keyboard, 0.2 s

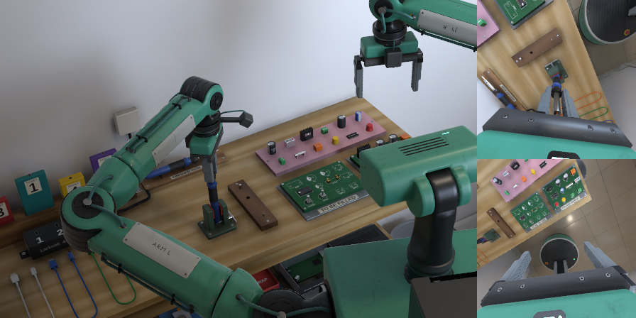R 247 948 1447, 0 100 0, 99 0 11, 110. L -149 1115 1401, 0 100 1, -22 1 -98, 21. Base. Camera 1283, -5 61 79, 100 8 0

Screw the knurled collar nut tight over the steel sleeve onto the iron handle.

L> e24 x3
